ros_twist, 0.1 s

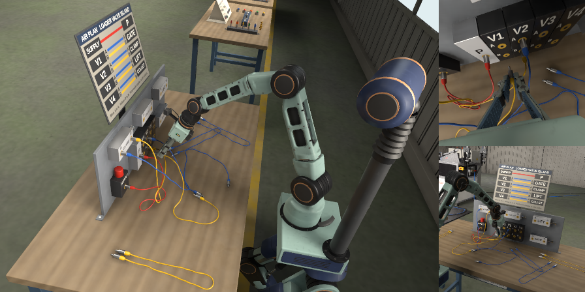R 600 -180 96, 49 -1 -87, -1 -100 1, 12. Base. Camera 290 886 955, 6 -81 -59, -98 -15 11

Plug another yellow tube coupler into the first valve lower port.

twist: {linear: {x: 0.051, y: -0.001, z: -0.031}, angular: {x: 0.00, y: 0.00, z: 0.00}}
gripper: {position: 0.000}
cmd_vel: {linear: {x: 0.000, y: 0.000}, angular: {z: 0.00}}
